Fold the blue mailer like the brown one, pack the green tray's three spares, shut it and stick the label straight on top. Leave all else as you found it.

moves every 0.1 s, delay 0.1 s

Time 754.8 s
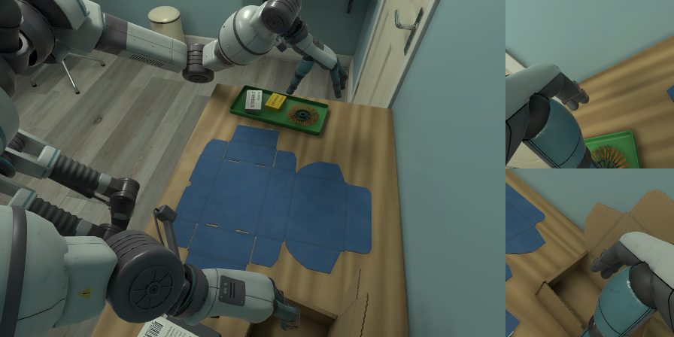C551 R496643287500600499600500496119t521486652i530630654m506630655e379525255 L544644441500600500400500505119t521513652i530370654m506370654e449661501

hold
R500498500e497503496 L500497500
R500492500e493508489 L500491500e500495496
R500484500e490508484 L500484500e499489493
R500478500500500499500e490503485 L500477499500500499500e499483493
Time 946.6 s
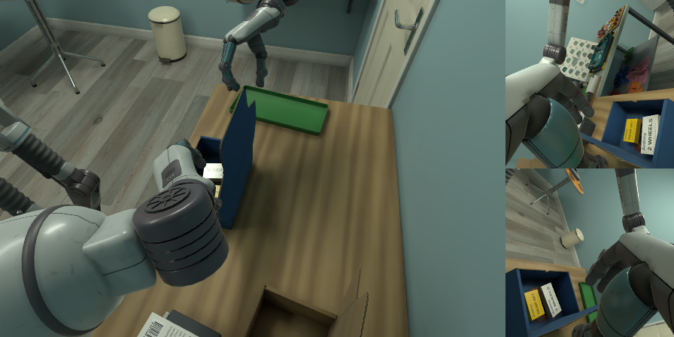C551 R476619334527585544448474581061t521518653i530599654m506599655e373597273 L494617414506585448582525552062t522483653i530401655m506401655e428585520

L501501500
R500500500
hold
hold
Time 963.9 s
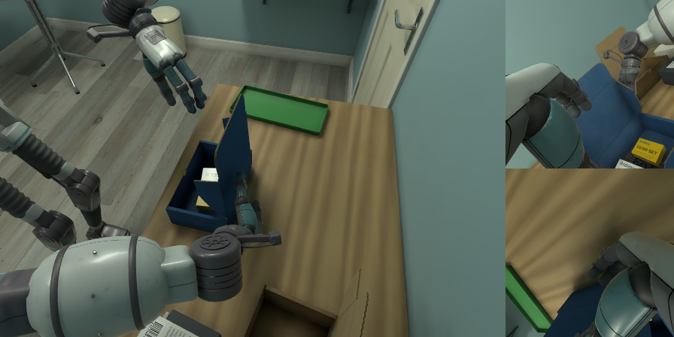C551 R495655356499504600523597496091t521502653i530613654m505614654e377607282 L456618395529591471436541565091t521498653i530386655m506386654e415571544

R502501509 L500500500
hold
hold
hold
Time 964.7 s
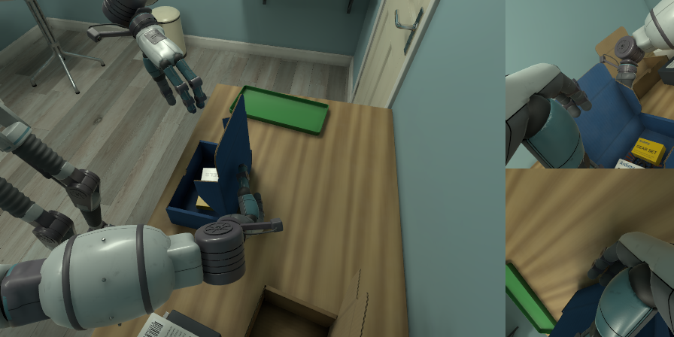C551 R496655358499504600523597496091t521502653i530613654m505614654e378608283 L456618395529591471436541565091t521498653i530386655m506386654e415571544

hold
R500500501
hold
Lt503499501i500498500
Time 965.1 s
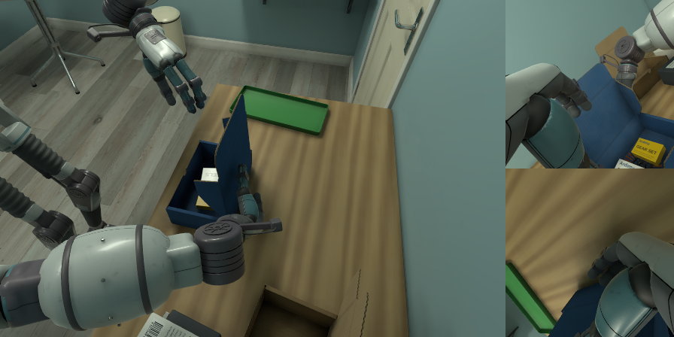C551 R496655358499504600523597496091t521502653i530613654m505614654e378608283 L456618395529591471436541565091t521498653i530386655m506386654e415571544

Lt530485501i501483496m500491501
Lt562451489i504465488m500475500
Lt566421467i506453477m500446487
Lt533406447i506461476m500440474
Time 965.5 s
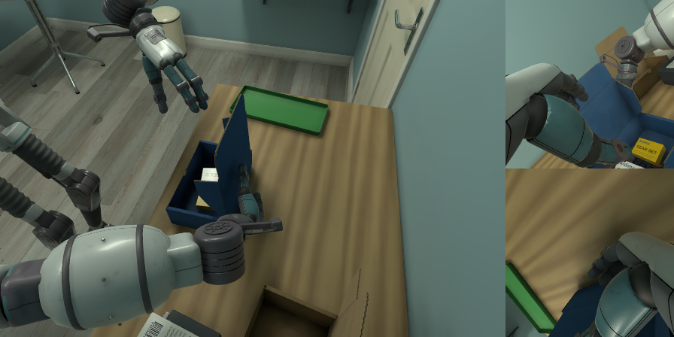C551 R496655358499504600523597496091t521502653i530613654m505614654e378608283 L456618395529591471436541565079t584453643i533351643m506356653e415571544

Lt491420449i504472477m500456474
Lt478453468m500481485
Lt484482489m500493493
Lt490495499
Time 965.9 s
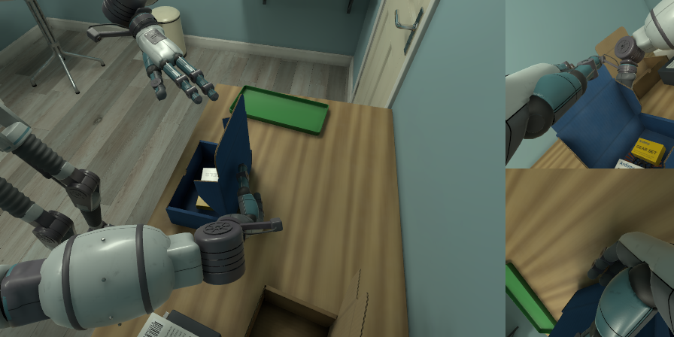C551 R496655358499504600523597496091t521502653i530613654m505614654e378608283 L456618395529591471436541565036t578375592i537323620m506313628e415571544

R499500500 L503502493500497500500t494497500
R497500501500499501500 L511505476498488498500t496498500
R496501501 L517508462497482496500t499499499
R497502500501499501500 L519511458498481496500e534530439
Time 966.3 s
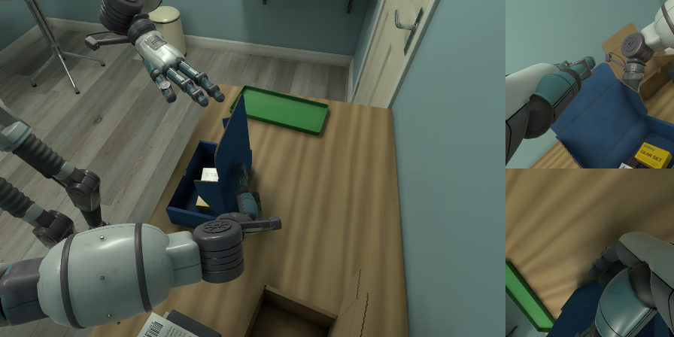C551 R494655359498505600522597496091t521502653i530613654m505614654e378608283 L460619387535590473428544554035t574372592i537323620m506311626e422578532

R496501500501499501500 L515513466498484496500t499499500e526524448
R495499502500498501500 L507516482499491497500
R494500504 L500517496
R497497503500499499500 L498509502t501501500
